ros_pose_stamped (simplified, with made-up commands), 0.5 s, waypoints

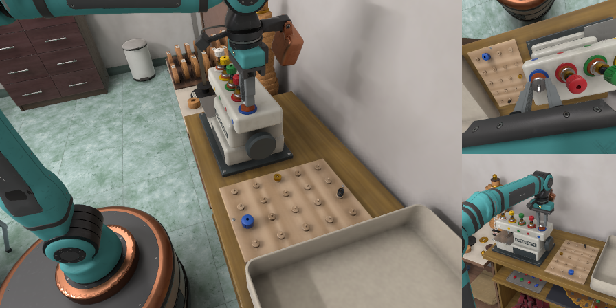R 581 -162 203, 0 0 -100, 24 97 0, 26. Camera 300 -634 530, 32 67 -67, 87 -49 -8
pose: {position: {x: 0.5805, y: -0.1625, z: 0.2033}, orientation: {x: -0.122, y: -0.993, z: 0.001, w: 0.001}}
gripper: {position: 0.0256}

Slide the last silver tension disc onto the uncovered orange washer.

pose: {position: {x: 0.5806, y: -0.1627, z: 0.1892}, orientation: {x: -0.122, y: -0.993, z: 0.001, w: 0.000}}
gripper: {position: 0.0406}
